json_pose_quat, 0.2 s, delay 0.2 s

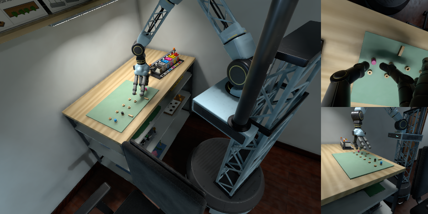R 639 233 879, -4 5 -100, -57 82 7, 27, tips 0 -26 176, 30 124 157, 0 24 178, -30 123 158. Base. Camera -237 684 1606, 60 -38 -70, -61 -79 -9
{"arm": {"position": [0.639, 0.233, 0.879], "rotation": [0.010, 0.300, -0.953, -0.031], "gripper": 0.027, "thumb": [0.000, -0.026, 0.176], "index": [0.030, 0.124, 0.157], "middle": [0.000, 0.024, 0.178], "ring": [-0.030, 0.123, 0.158]}, "base": [0.000, 0.000, 0.000]}

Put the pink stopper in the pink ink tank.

{"arm": {"position": [0.640, 0.232, 0.869], "rotation": [0.009, 0.300, -0.953, -0.032], "gripper": 0.026, "thumb": [0.000, -0.025, 0.176], "middle": [0.000, 0.023, 0.178], "ring": [-0.030, 0.124, 0.158]}}
